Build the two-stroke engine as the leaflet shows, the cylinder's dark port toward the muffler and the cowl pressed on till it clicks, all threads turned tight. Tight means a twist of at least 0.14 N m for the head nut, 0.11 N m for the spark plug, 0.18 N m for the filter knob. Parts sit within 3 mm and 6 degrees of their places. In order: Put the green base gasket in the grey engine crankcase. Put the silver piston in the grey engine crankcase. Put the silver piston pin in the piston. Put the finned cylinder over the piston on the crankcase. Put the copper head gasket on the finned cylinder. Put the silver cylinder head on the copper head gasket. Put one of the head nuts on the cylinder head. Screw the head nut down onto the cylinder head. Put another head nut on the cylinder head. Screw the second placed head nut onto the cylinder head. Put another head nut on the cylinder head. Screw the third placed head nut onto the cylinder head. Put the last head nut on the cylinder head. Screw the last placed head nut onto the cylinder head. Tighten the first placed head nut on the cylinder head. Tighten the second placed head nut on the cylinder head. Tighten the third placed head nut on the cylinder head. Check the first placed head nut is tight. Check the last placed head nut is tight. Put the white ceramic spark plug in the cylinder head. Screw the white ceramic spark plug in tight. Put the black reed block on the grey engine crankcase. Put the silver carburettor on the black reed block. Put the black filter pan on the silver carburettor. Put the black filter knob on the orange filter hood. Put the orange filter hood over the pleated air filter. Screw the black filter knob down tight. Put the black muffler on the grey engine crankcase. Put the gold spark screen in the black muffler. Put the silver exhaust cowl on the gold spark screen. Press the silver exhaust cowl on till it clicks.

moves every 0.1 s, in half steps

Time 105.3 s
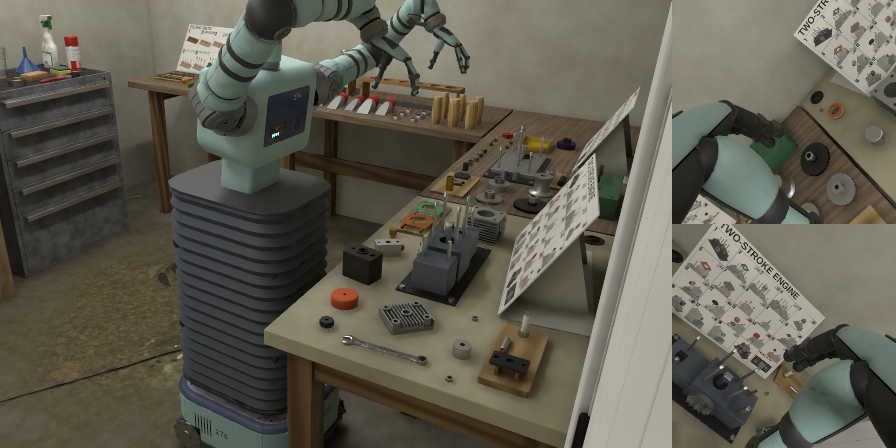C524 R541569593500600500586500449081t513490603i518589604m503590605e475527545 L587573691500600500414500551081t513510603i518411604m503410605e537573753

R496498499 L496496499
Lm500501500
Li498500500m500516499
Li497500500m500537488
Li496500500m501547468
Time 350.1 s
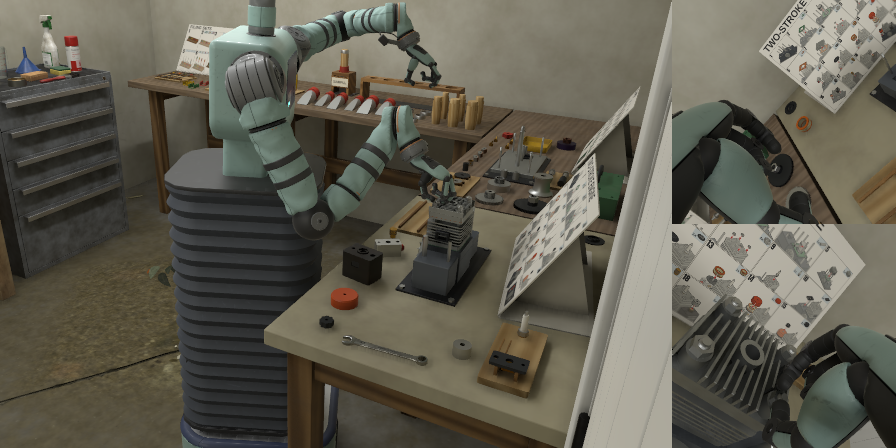C524 R567628566507600495577492437003t511528590i516550593m505538554e496631547 L567583667500600499412500547025t514486591i513435592m505463562e510551741

R493502496500520500500t508520487i504479485m500500499
Re501500502
Rt508521486i504478484
hold
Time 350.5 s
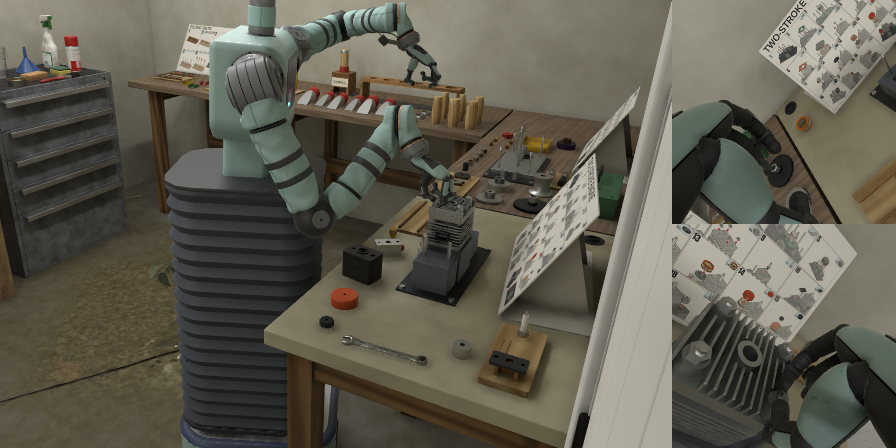C524 R567628566506600494573491433003t512528590i516550593m505538554e497632551 L567583667500600499412500547025t514486591i513435592m505463562e510551741

R497496497500500500500t508522485i504478483m500500499
hold
hold
hold
R498498499500500500500
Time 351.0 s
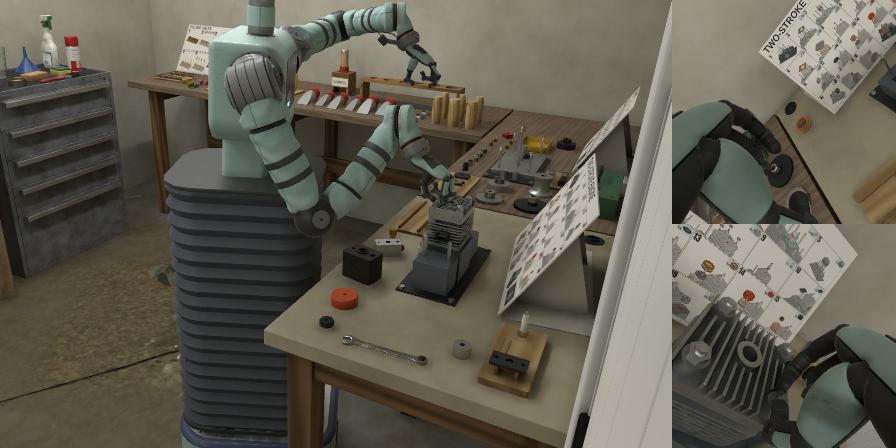C524 R567628566506600494574492433003t512528591i516549593m505538553e497631551 L567583667500600499412500547025t514486591i513435592m505463562e510551741

hold
Rt509523484i505478482
hold
hold
hold
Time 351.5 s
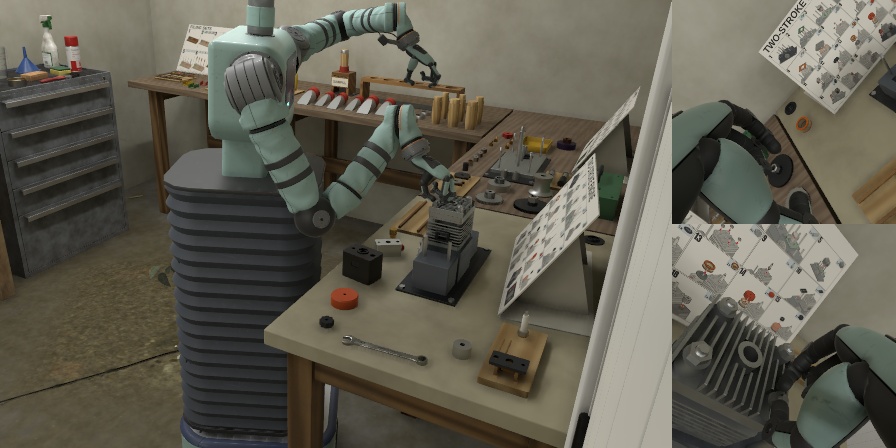C524 R567628566506600494574492433003t512528591i515549593m505538553e497631551 L567583667500600499412500547025t514486591i513435592m505463562e510551741

hold
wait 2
R495500496501494498500t506514492i502486491
R492500493501490498500t500501499i500498499
R492502493t499499500i499501500
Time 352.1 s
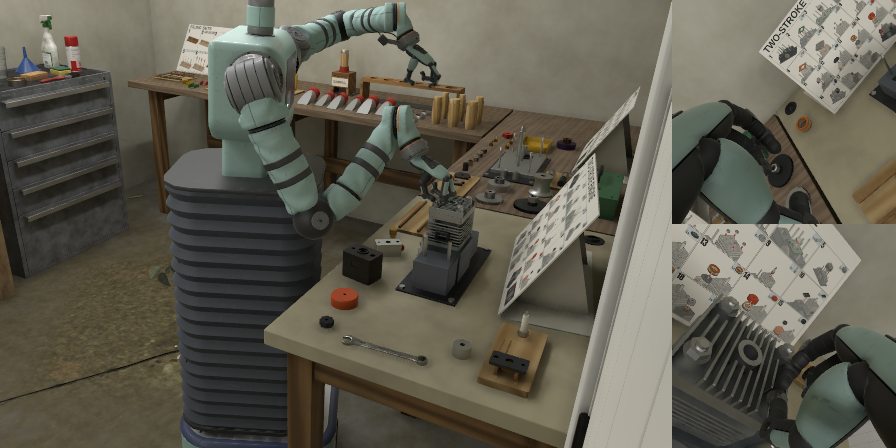C524 R567628566507600495577491437003t513528590i516550593m505538553e497631549 L567583667500600499412500547025t514486591i513435592m505463562e510551742

R493502496500502500500t498498500i498502500
Rt499497500i499502500
Rt500496500i500502500
Rt501494500i500506499m500499503
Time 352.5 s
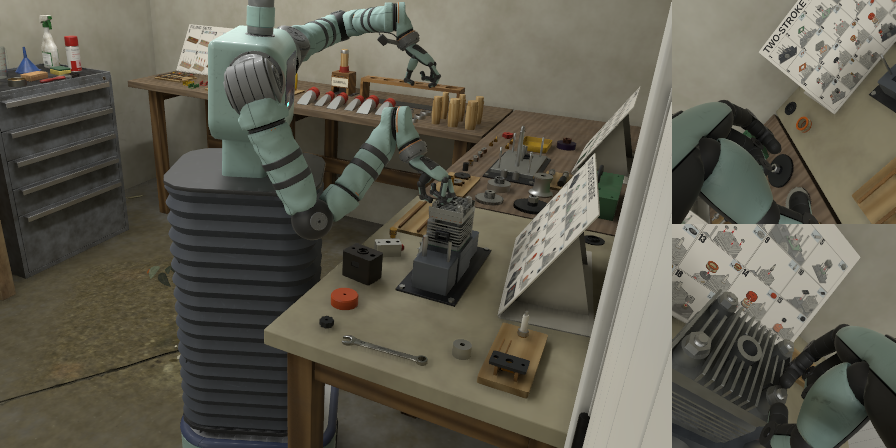C524 R566628565507600495576491436008t511525590i515553593m505537553e496632549 L567583667500600499412500547025t514486591i513435592m505463562e510551742

Rt502496500i499506498m500500505
Rt502498500m500500505
Ri500500499m500500505
R501496498m500500505
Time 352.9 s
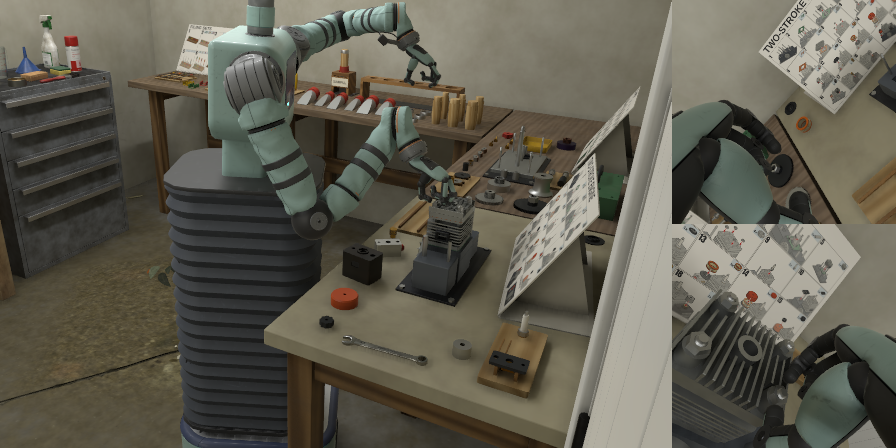C524 R566628565507600495576491436013t514522590i514558591m505537559e496632549 L567583667500600499412500547025t514486591i513435592m505463562e510551741

Ri500498500
R499498498
Rt501501500m500500501
hold
hold
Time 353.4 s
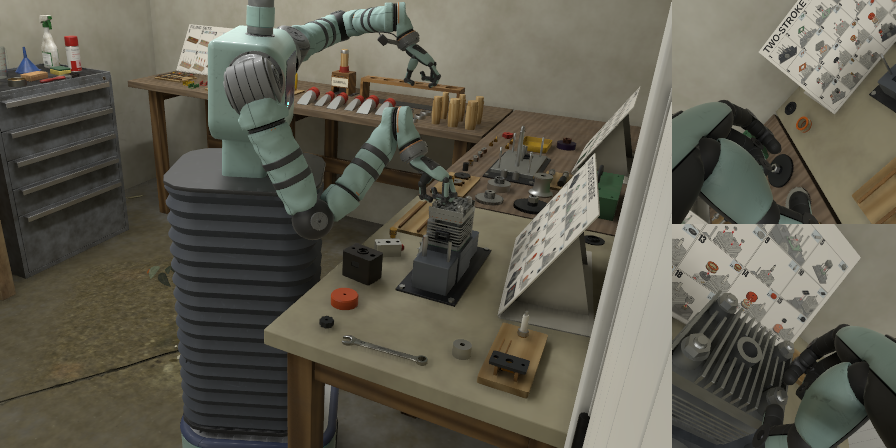C524 R566628565507600495576491436012t514522590i514556591m505537562e496631548 L567583667500600499412500547025t514486591i513435592m505463562e510551741

R499498498500486500500
R499498498500470500500
R497496497500460500500e502478417
R497496497500456500500
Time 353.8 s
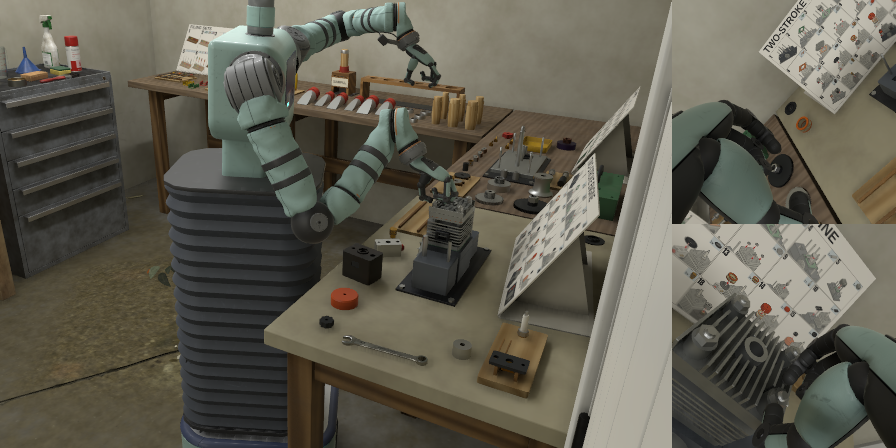C524 R566628565508600495587491451011t514523590i514556591m505537562e497629537 L567583667500600499412500547025t514486591i513435592m505463562e510551741

R499498498500458500500
R499498498502464501500
R498496499502472501500
R498496499502480501500
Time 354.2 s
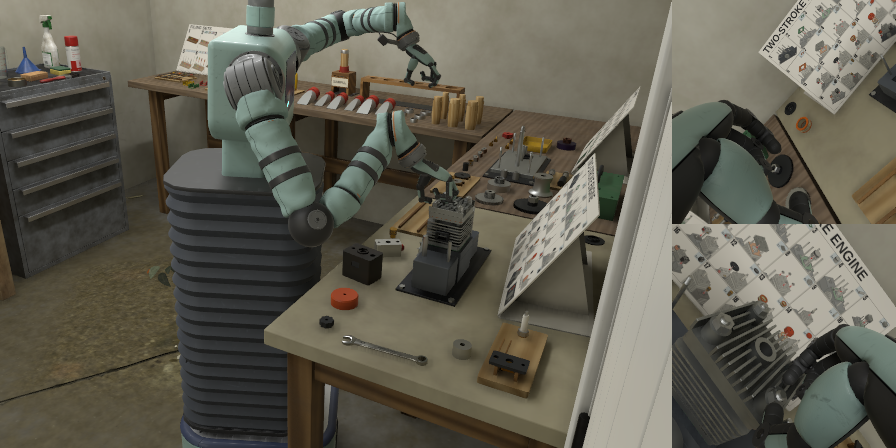C524 R566628565509600498597491477011t514523590i514556591m505537562e496623523 L567583667500600499412500547025t514486591i513435592m505463562e510551742

R498496499500488500500e501488477
hold
hold
hold
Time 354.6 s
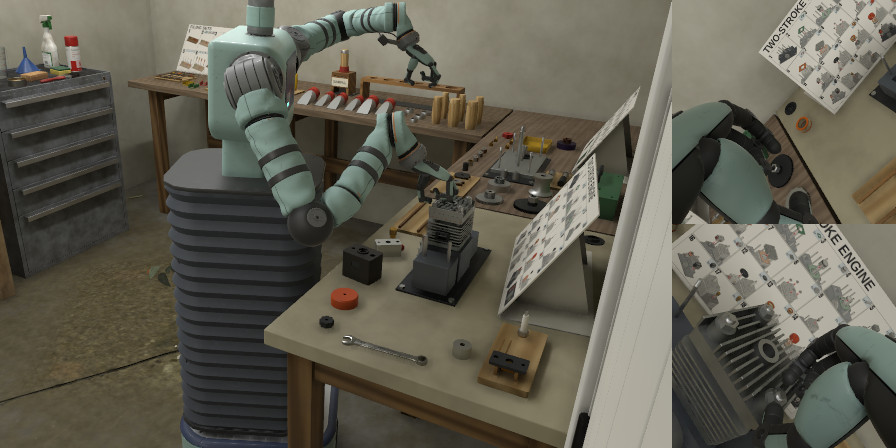C524 R567628565509600498598491482011t514523590i514556591m505537562e496622520 L567583667500600499412500547025t514486591i513435592m505463562e510551741

R498498499502500499500t500504500i500495500
R496498499
Rt500504500
R498498499500502500500i500495500
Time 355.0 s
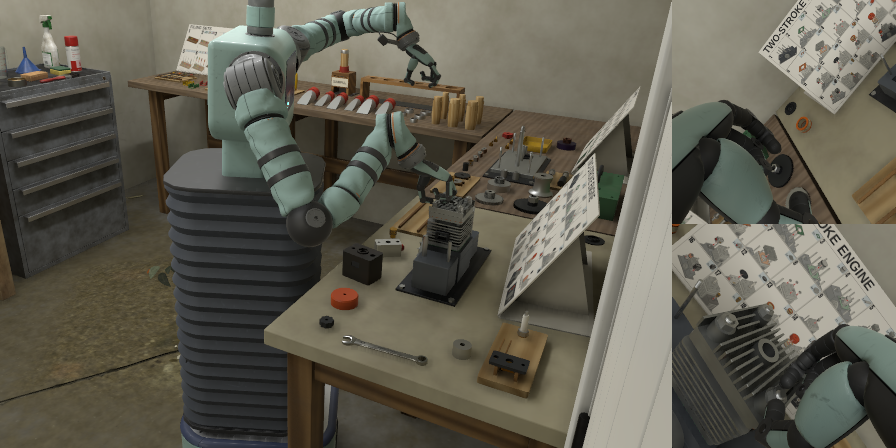C524 R566628565509600499598491481005t515526590i515552591m505537562e496622520 L567583667500600500412500547025t514486591i513435592m505463562e510551741

Rt500502500
R498496499500498500500i501495500
Rt500498500i500499500
R498498499500502500500t501506496i502492495m500500499
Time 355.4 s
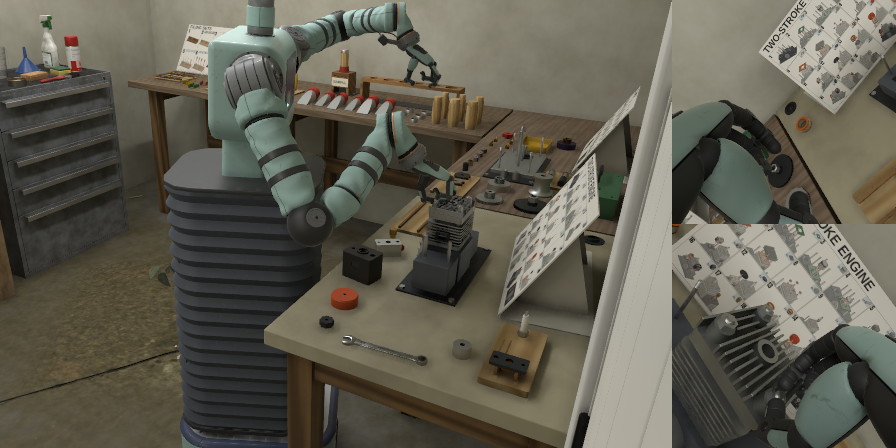C524 R567628565509600499598491482004t515527591i515549592m505537562e496622520 L567583667500600499412500547025t514486591i513435592m505463562e510551741

R496498501500502500500t502515491i503484489m500500497
R496498501500498500500
Rt502516492i503482489m500500497
Rt502517491i503482488m500500497
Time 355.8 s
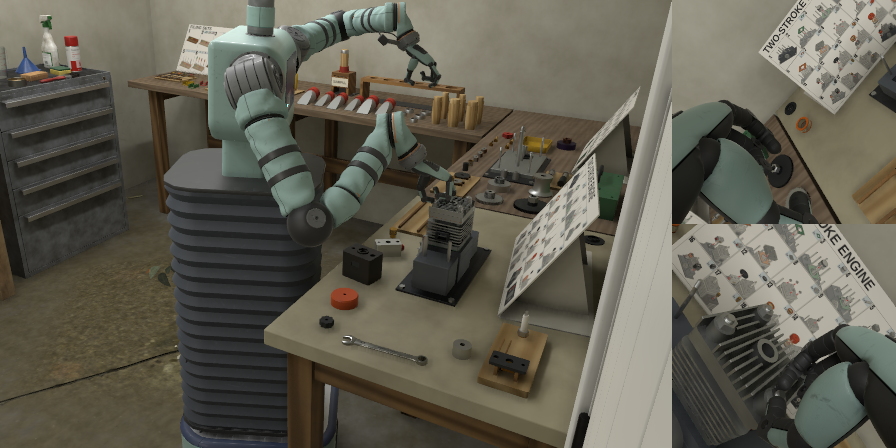C524 R566628565509600499598491482003t515528590i516549592m505537559e496622520 L567583667500600500412500547025t514486591i513435592m505463562e510551741

Ri503481487
Rt503518489i504481486m500500497
R498498499500502500500
R496498501500514500500i504480485m500500498
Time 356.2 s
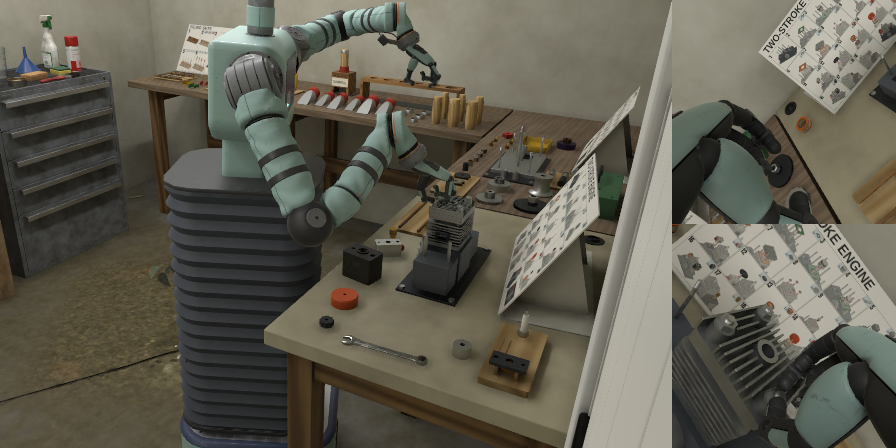C524 R566628565509600499598491480002t514528590i515549592m505537555e496622520 L567583667500600500412500547025t514486591i513435592m505463562e510551742

R496498501500526500500t503519488m500501498
R496498499500530500500i505479484
R496498499500530500500t504520487i505478483
R496500499500532500500
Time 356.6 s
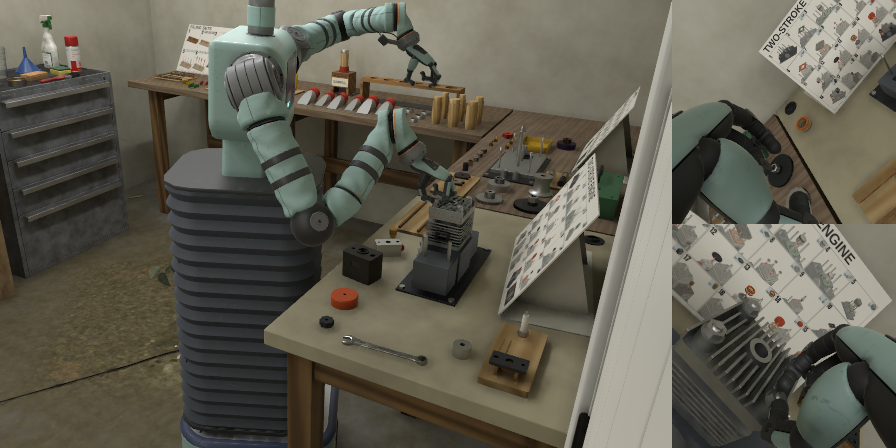C524 R567628565508600497591491459003t512528590i515550593m505538554e497626530 L567583667500600499412500547025t514486591i513435592m505463562e510551742

R496500499500532500500t506521486i505477482m500500499e502518555
R494500498500530500500
R495500496500530500500
R495500496500532500500
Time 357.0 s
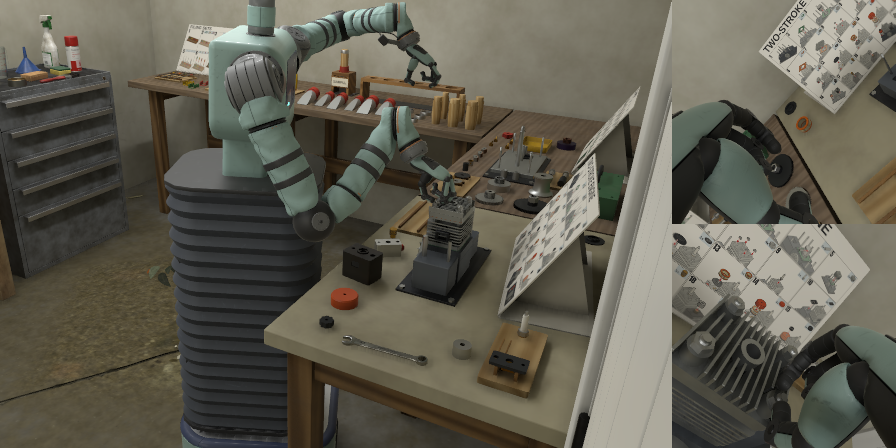C524 R567628565507600496580492440003t510528590i516550593m505538553e497630543 L567583667500600499412500547025t514486591i513435592m505463562e510551742

R495500496498530499500t509522485i505477481
R493500496498518499500
R493500496500508500500
hold
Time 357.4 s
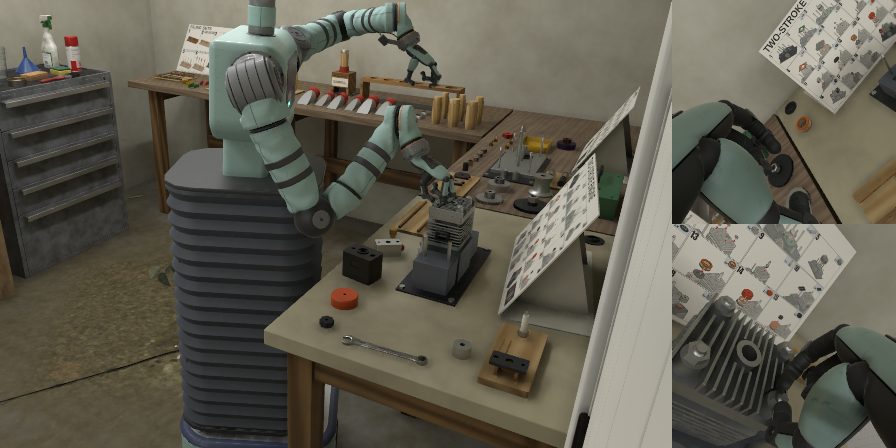C524 R567628565506600494573492432003t509528590i516550593m505538553e497631551 L567583667500600499412500547025t514486591i513435592m505463562e510551742

hold
R497496497500500500500
hold
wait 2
R498498499500500500500
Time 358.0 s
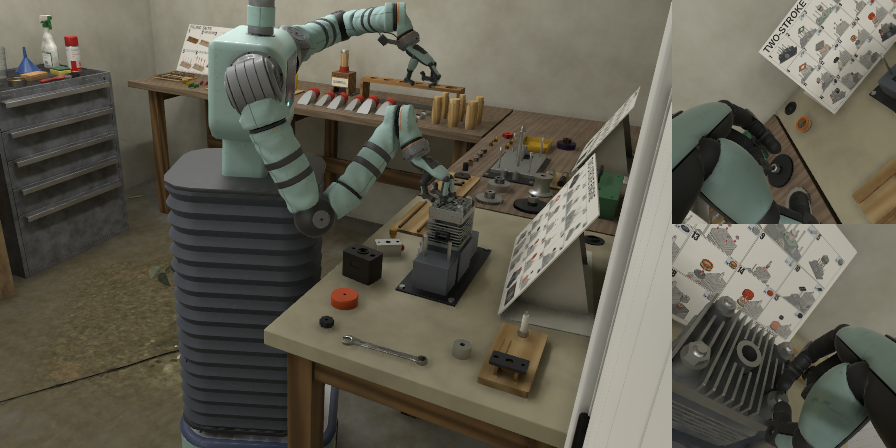C524 R567628565506600495573492432003t509528590i516550593m505538553e497631551 L567583667500600499412500547025t514486591i513435592m505463562e510551742

Rt511522484
hold
hold
R497498497t510522486i505478482
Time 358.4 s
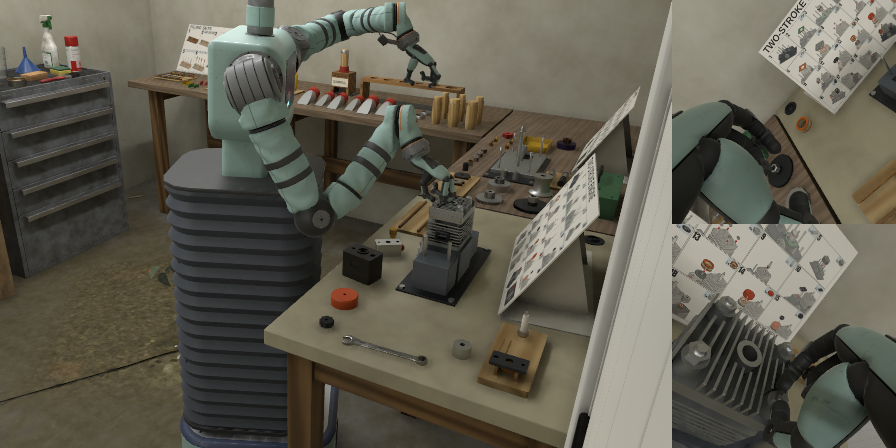C524 R567628566506600495573492432003t511528591i516550593m505538553e497631551 L567583667500600499412500547025t514486591i513435592m505463562e510551741

R495498496501496498500t505511494i502488493
R494500494499492498500t499500500i500499500
Rt499499500i500501500
R495500496500502500500t498497500i498503500
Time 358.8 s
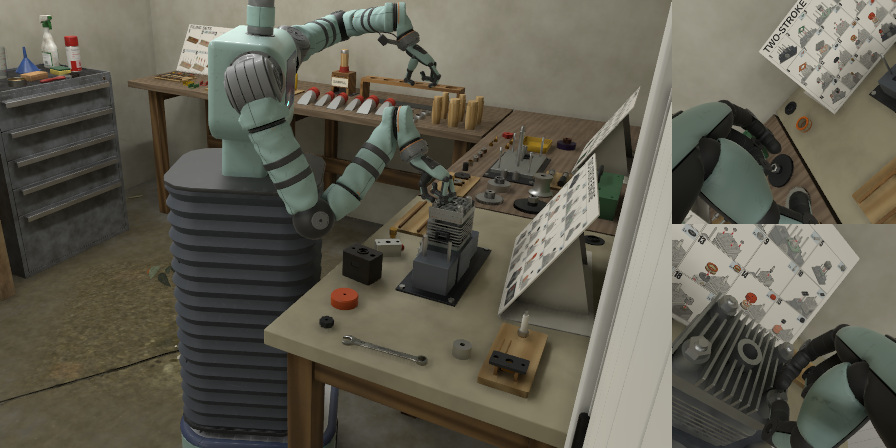C524 R566628565507600494576491435004t511528590i517550593m505538553e497631548 L567583667500600499412500547025t514486591i513435592m505463562e510551742

Rt499497500i499503500
R497498497t499496500i499504500
Rt501495500i499507499m500499504
Rt502497500i498505498m500498506
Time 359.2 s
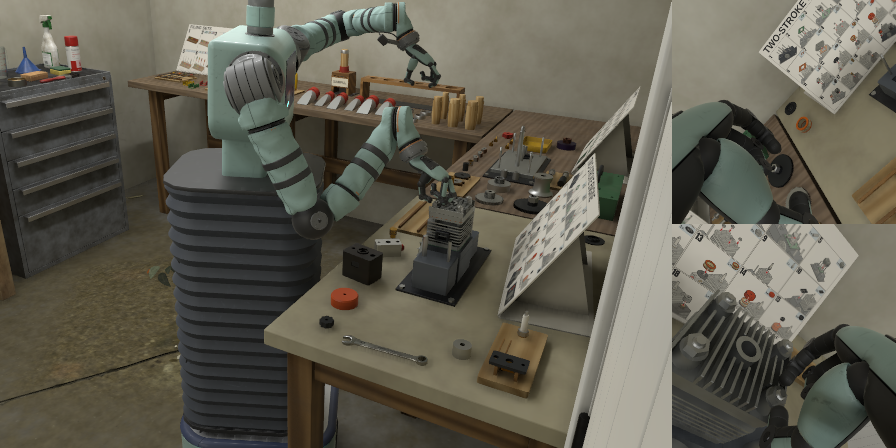C524 R566628565507600494575491434011t511523590i515556593m505537555e496631549 L567583667500600499412500547025t514486591i513435592m505463562e510551741

Rt503498500i499502499m500499506
R502488501500492500500t503500500m500500505
R508472502500482500500i500499500m500500504
R517472505500468500500
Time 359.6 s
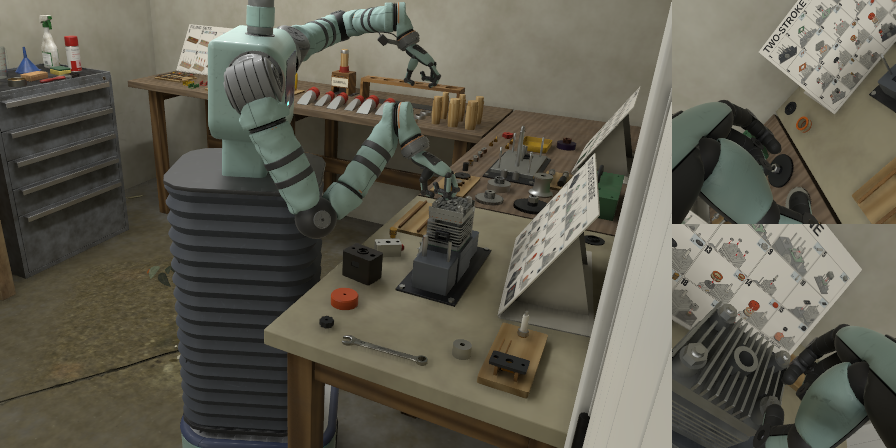C524 R568625566507600495581491442012t514522590i514557592m505536561e498630548 L567583667500600499412500547025t514486591i513435592m505463562e510551741

R526482510500454500500e533466420
R530492511502446501500
R530496511502444501500
R532496512502442499500
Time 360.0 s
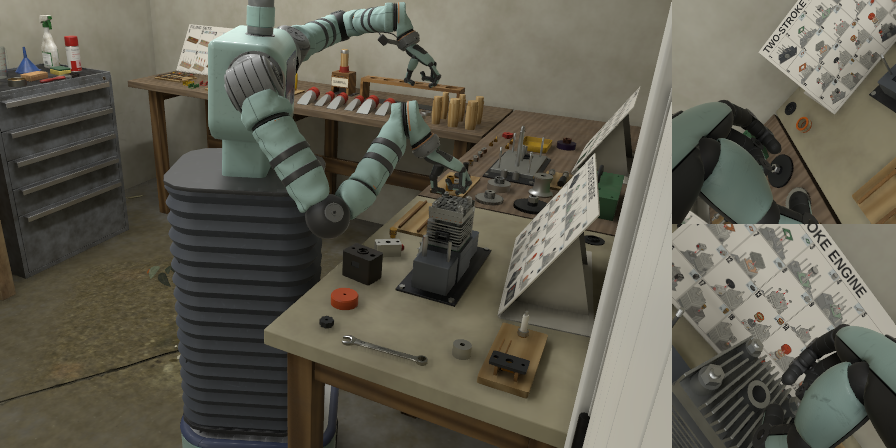C524 R575624569508600498597491479011t514522590i514557592m505536562e505622530 L567583667500600499412500547025t514486591i513435592m505463562e510551741

R531496514502442499500
R531496514502442499500
R533498514502442499500
R530500511502446499500
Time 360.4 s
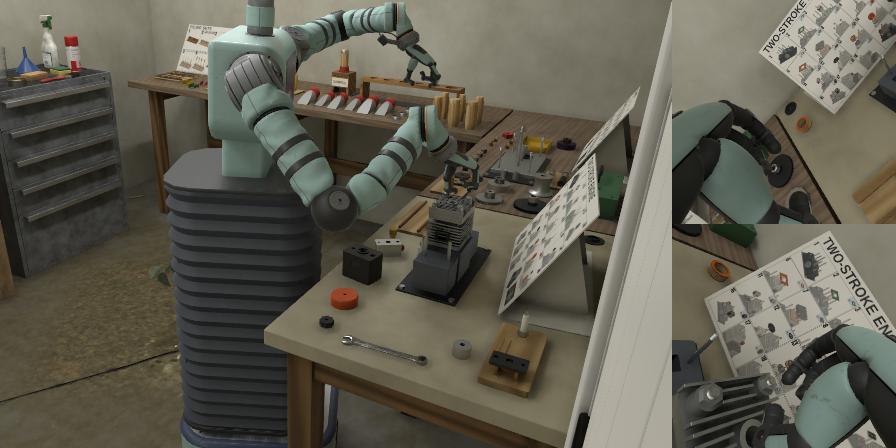C524 R583624572508600502597492522011t514522590i514557592m505536562e508613519 L567583667500600499412500547025t514486591i513435592m505463562e510551742

R526500510502450499500
R519508508502464499500
R510522503501482498500
R502522501500494500500
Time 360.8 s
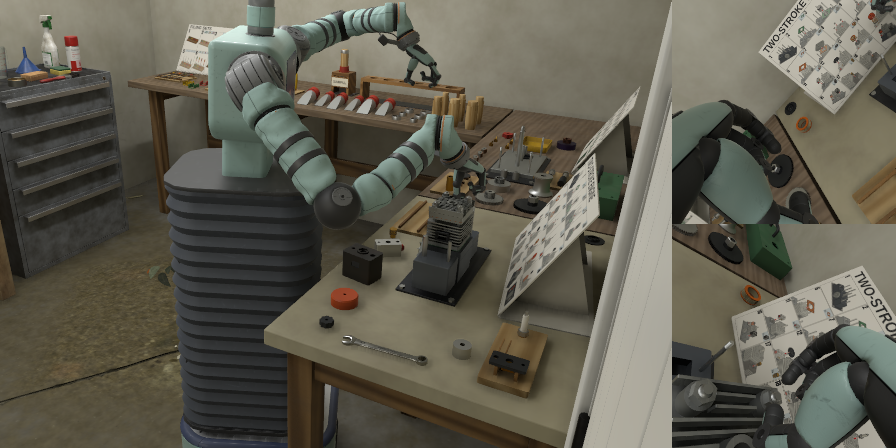C524 R586627574508600504590491543011t514522590i514557592m505536562e509611517 L567583667500600500412500547025t514486591i513435592m505463562e510551742

hold
R498500499
hold
Ri500499500
Rt501504500i501495500
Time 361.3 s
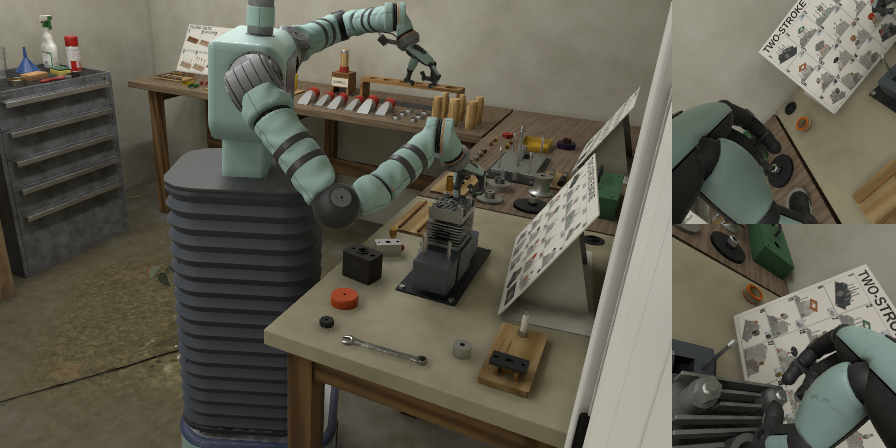C524 R586628574508600504590491543011t514523590i514556592m505536562e509611518 L567583667500600500412500547025t514486591i513435592m505463562e510551742

R498496499500498500500
Rt500504500i500495500
Ri500495500
Rt500502500i500495500
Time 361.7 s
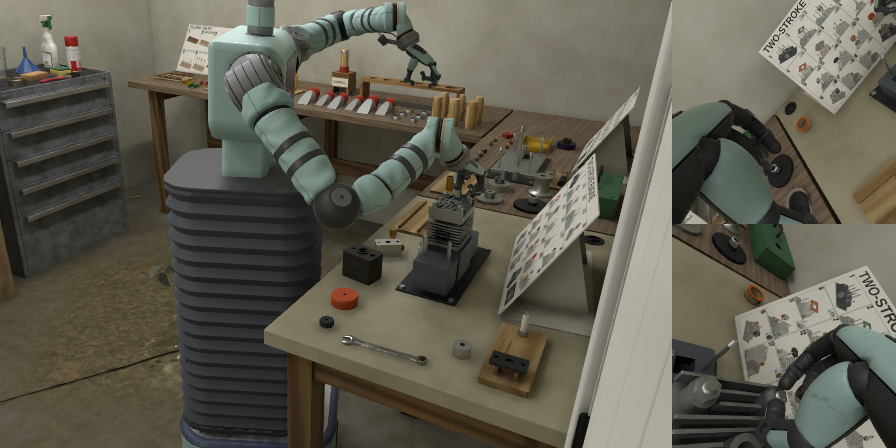C524 R586628574508600504590491544003t514527590i515550592m505536562e509611518 L567583667500600499412500547025t514486591i513435592m505463562e510551742

Rt500502500i501495500
Rt500502500i500500499
Rt500502498i501495497
R496498499501514498500m500500499
R498498499501534498500t500502498i501494497m500500498
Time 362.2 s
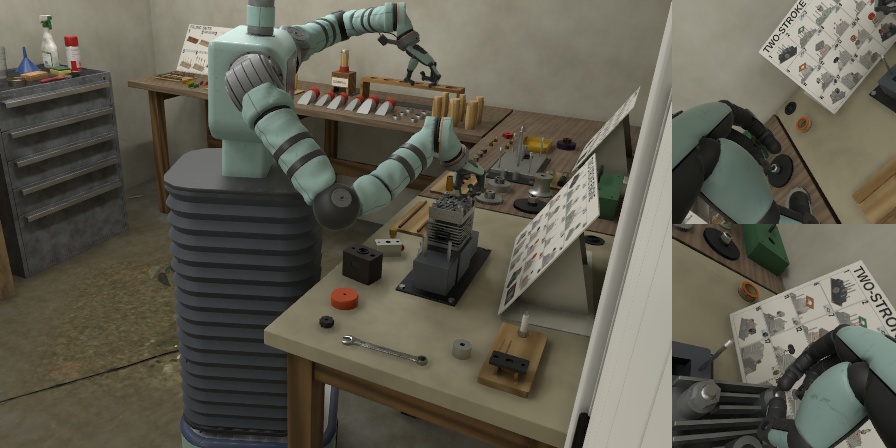C524 R587628574509600504593491536003t514528590i515549592m505536562e508611518 L567583667500600499412500547025t514486591i513435592m505463562e510551742

R496498499500544500500t501503499i501493497
R496498499500548500500t501504499m500500498
R496498499500548500500t501505499i501492497
R496498501500548500500t501506498i502492496
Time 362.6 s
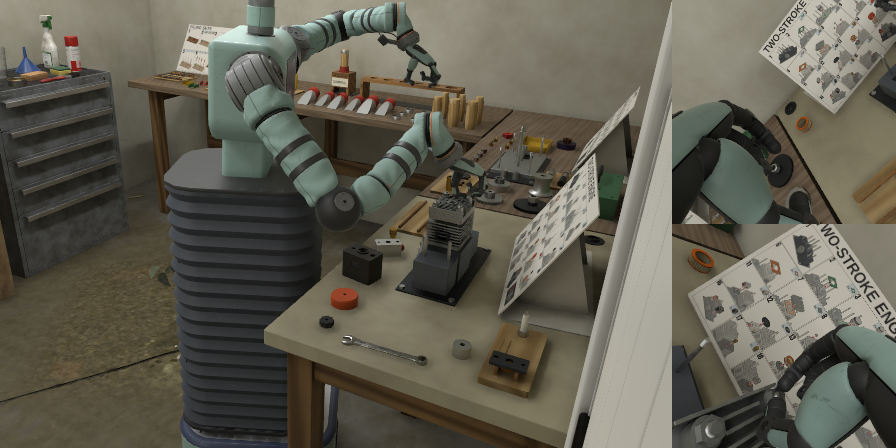C524 R587628574509600500600491501003t515527590i515549592m506536559e509615524 L567583667500600499412500547025t514486591i513435592m505463562e510551742

R496500501500548500500m500500499
R496500501500548500500t501507497i502491495
R496500501500548500500
R496500501500548500500t501508497i501490494m500501499
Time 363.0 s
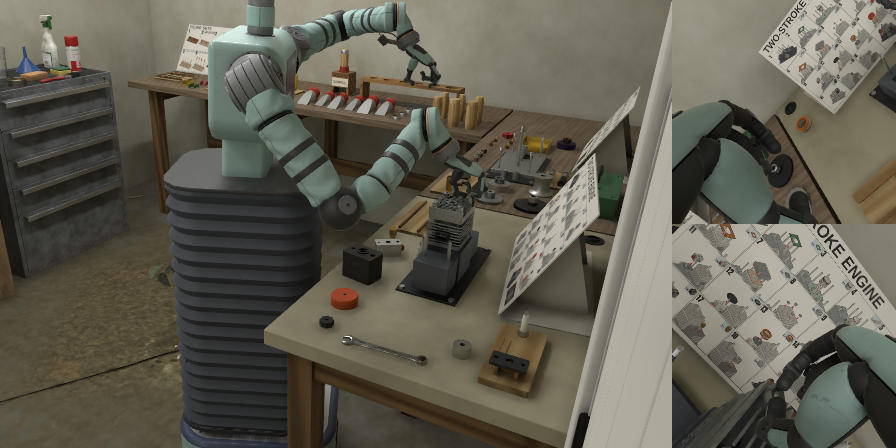C524 R586628573508600498593491465002t515528590i516549592m506536559e511620536 L567583667500600500412500547025t514486591i513435592m505463562e510551741

R496500501500548500500
R497500503500548500500t501509496i501488493m500500499
R497500503498534499500
R498500501498514499500t502510495i501487492m500500499
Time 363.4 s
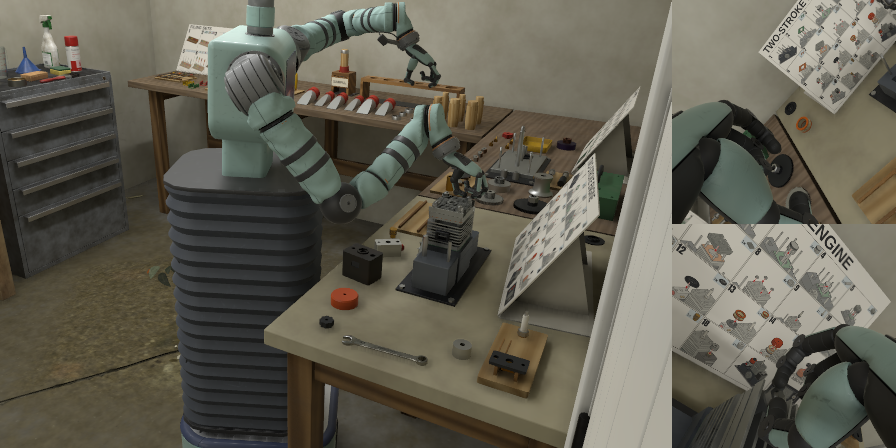C524 R586628573508600495580491440002t514528590i521548592m506537558e511623551 L567583667500600500412500547025t514486591i513435592m505463562e510551741

hold
Rt503511494i498487492
hold
Rt503513493i503486491m500500499
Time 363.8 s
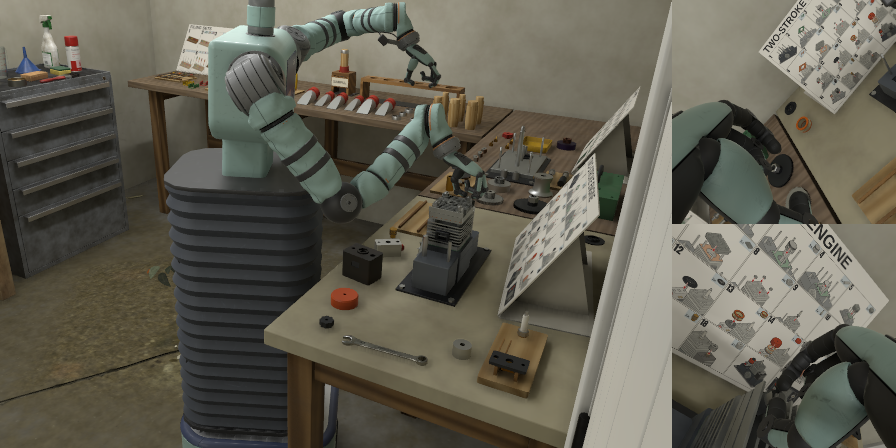C524 R586628574508600495579491440003t515527590i517548592m506537557e511623552 L567583667500600499412500547025t514486591i513435592m505463562e510551742

hold
R496502501500502500500t503514493i502485491
hold
Rt503515492i503484490m500500499
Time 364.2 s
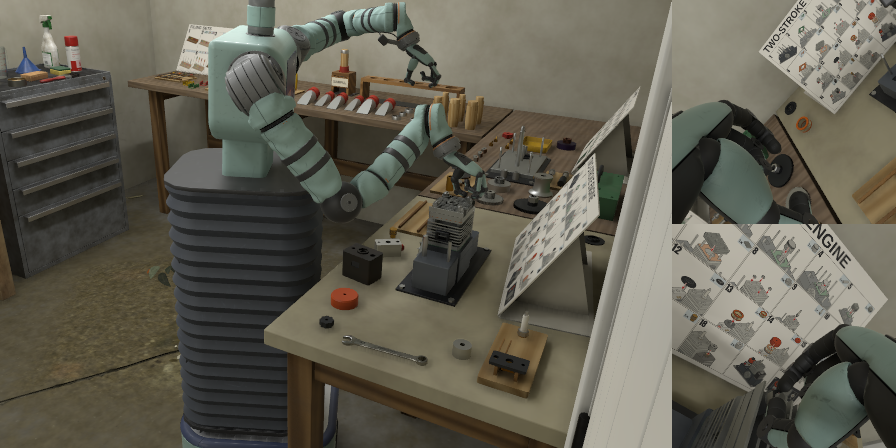C524 R586628574508600495578491439003t515527590i515549592m506537556e511623552 L567583667500600499412500547025t514486591i513435592m505463562e510551742

hold
Rt503516491i504483488
hold
R496502501501510502500t503518490i504482487m500500499
R496502501501520502500
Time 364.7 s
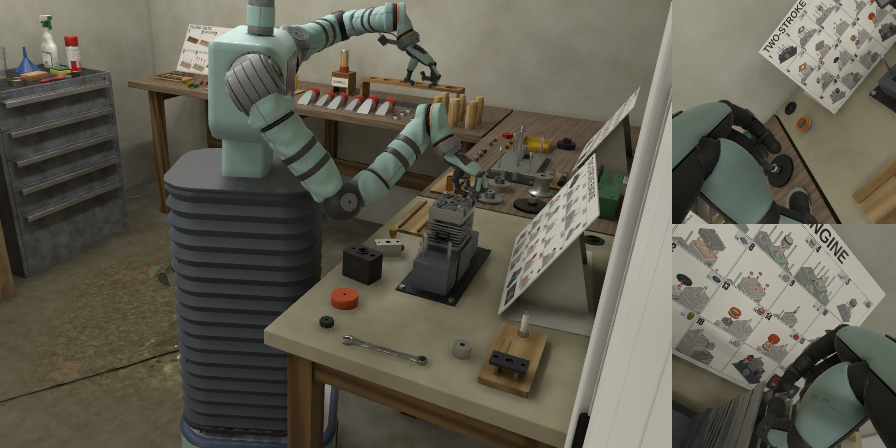C524 R586628574507600495575492434003t515527590i515549592m506537555e512623554 L567583667500600500412500547025t514486591i513435592m505463562e510551742

R494502500500526500500
R494502500500528500500t503519489i504481486
R496502501500528500500
R496502501500528500500t503520488i504480485m500501499e508492530
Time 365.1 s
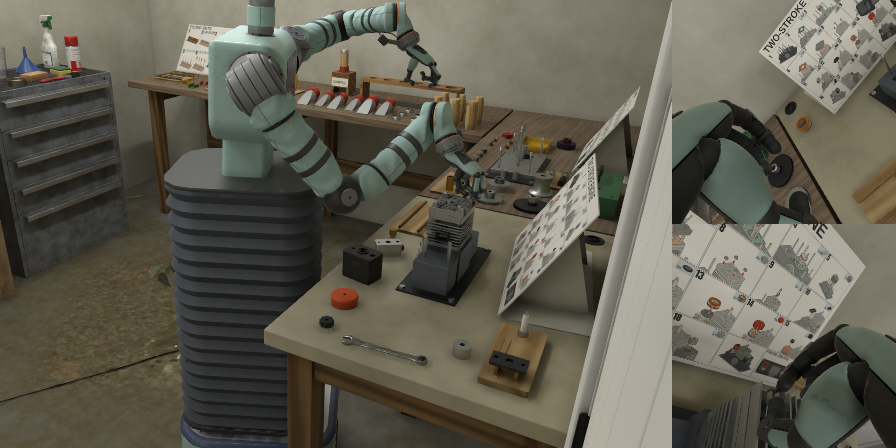C524 R586628574505600493560492420003t515528590i516549592m506537554e512622563 L567583667500600499412500547025t514486591i513435592m505463562e510551742

R496502501500530500500t504520487i505479484e509490524
R496502501500530500500
R496502501500528500500t504521486i505478483e508488528
R496502501500528500500e510486522
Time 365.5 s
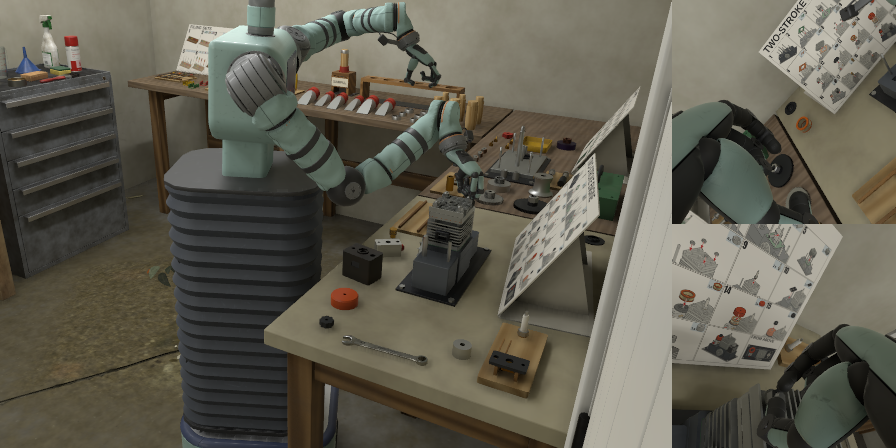C524 R586628574504600492540491409003t515528590i515549592m506538554e514620569 L567583667500600499412500547025t514486591i513435592m505463562e510551742

R496502501500530500500
R496502501500530500500e510484530
R496502501500530500500
R496502501500528500500
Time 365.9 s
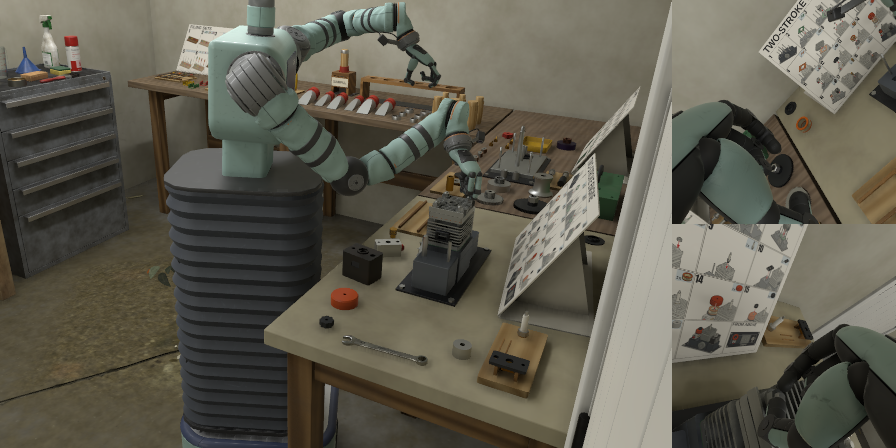C524 R586628574502600492519491402003t514528590i515549592m506538554e516616576 L567583667500600499412500547025t514486591i513435592m505463562e510551742

R495502503500518500500t504522485i505478482m500500499
hold
hold
R496496499
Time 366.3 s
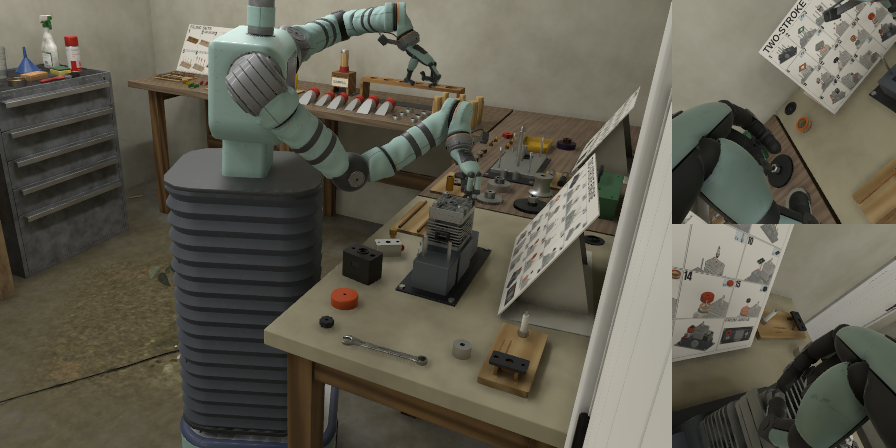C524 R586628574502600491514491401003t514528591i516549592m506538553e516615579 L567583667500600500412500547025t514486591i513435592m505463562e510551742

hold
hold
hold
hold
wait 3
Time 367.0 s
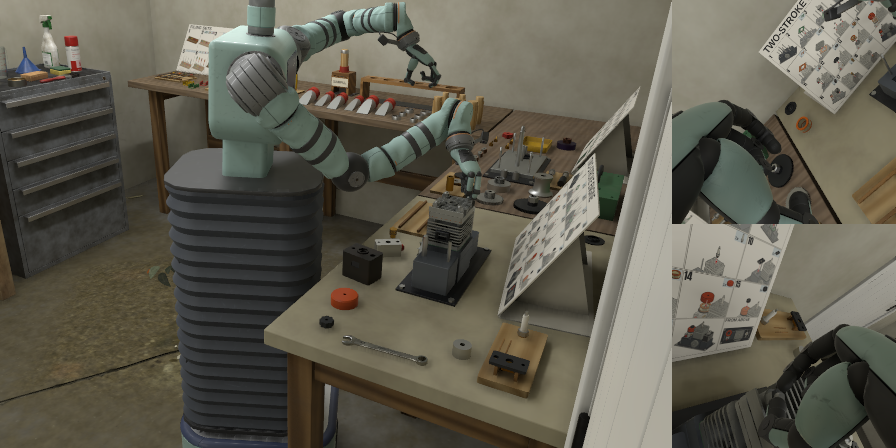C524 R586628574502600492514491401003t514528591i516549592m506538553e516615579 L567583667500600499412500547025t514486591i513435592m505463562e510551742

R496500499500494500500t504518489i504481486
R496502501500488500500t501508497i501492496
Rt500499500i500501500
R496502501502500501500i500501500
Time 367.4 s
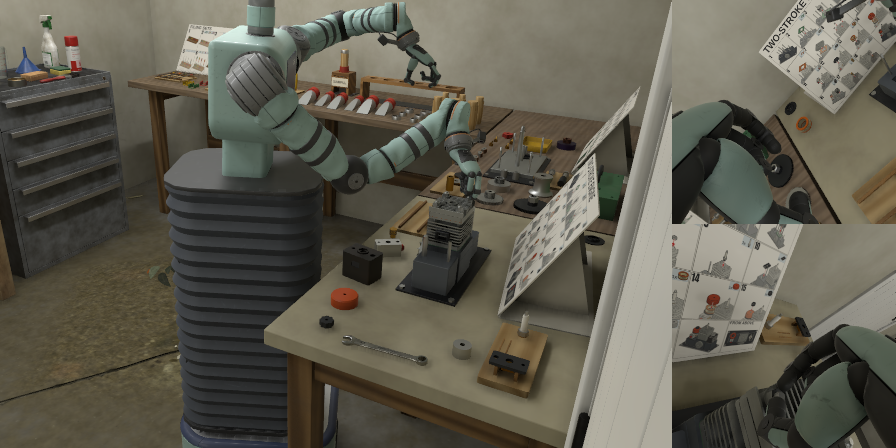C524 R586628574502600491519491402003t515528591i516549592m506538553e516616578 L567583667500600499412500547025t514486591i513435592m505463562e510551742

Rt500497500i500502500
R498500501500502500500t500496500i500503500
Rt500494500i500506500m500500501
Ri499507500m500499504
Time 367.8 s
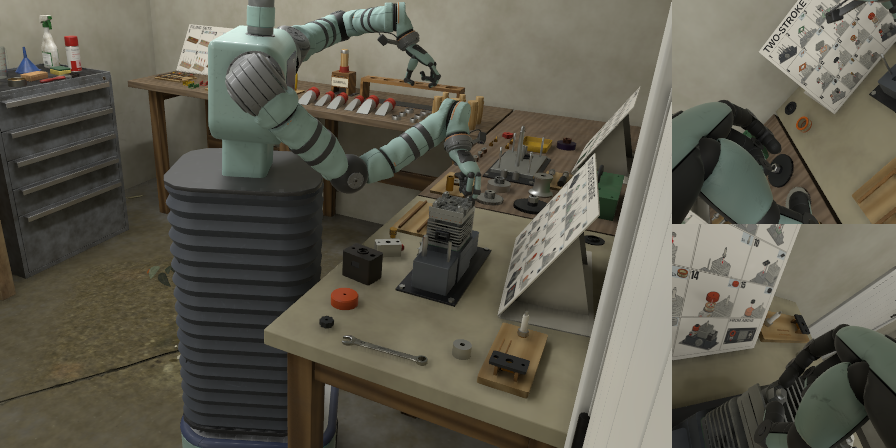C524 R586628574502600491517491402010t514523590i516554592m506538553e516616578 L567583667500600499412500547025t514486591i513435592m505463562e510551741

Rt500498500m500498506
R497498497500488500500i499501499m500499506
R497496497501470498500m500500505e498518451
R499496496501456498500m500500504
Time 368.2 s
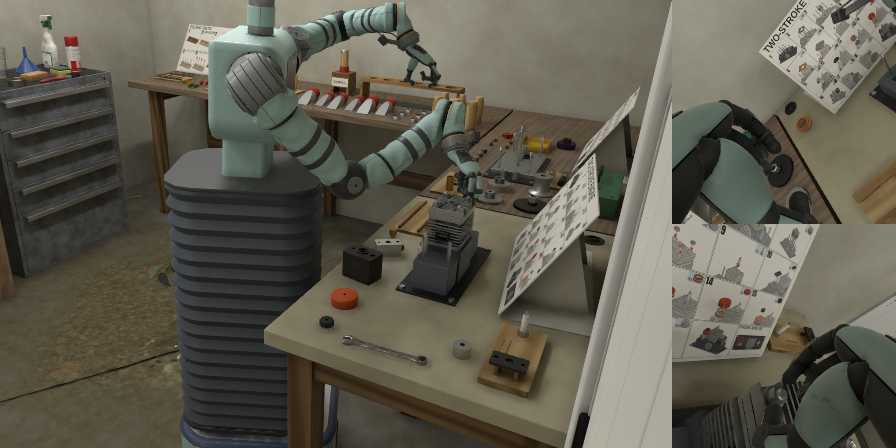C524 R586628574504600492532491406012t514522590i514557591m506536560e515618573 L567583667500600499412500547025t514486591i513435592m505463562e510551741

R499498496500448500500
R497498497502444501500e501508406
R499498498502442501500
R499498498501442502500
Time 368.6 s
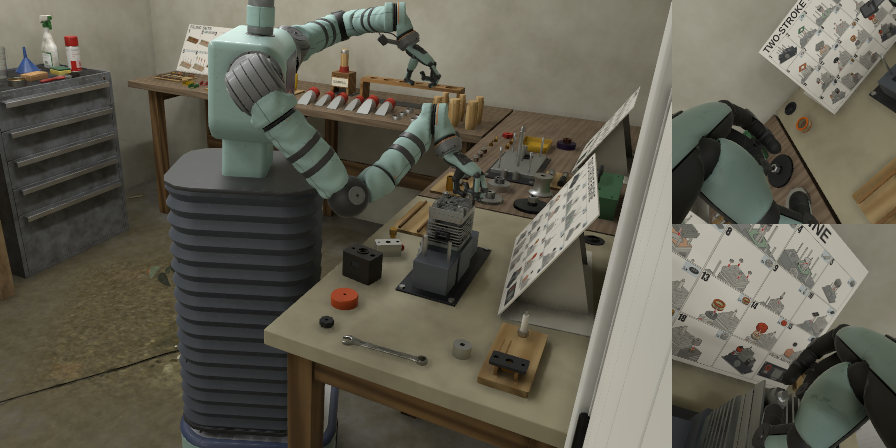C524 R586628574507600493568491428012t514522590i514556591m506536562e515620553 L567583667500600499412500547025t514486591i513435592m505463562e510551742

R497498497501442502500
R499498498502442501500e507466395
R499496498502442501500
R499496496502442501500
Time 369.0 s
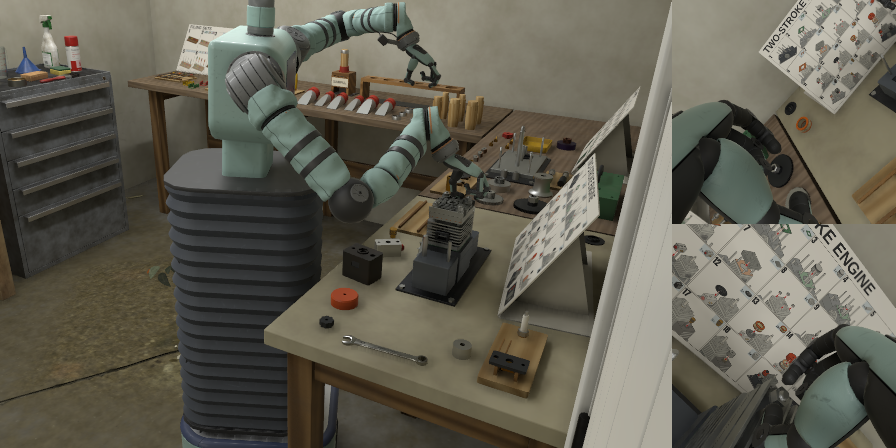C524 R586629574508600496593491464012t514522590i514556591m506536562e516614532 L567583667500600499412500547025t514486591i513435592m505463562e510551742

R499496498502442499500
R499494498502444499500
R499494498502442501500
R499496498502442501500
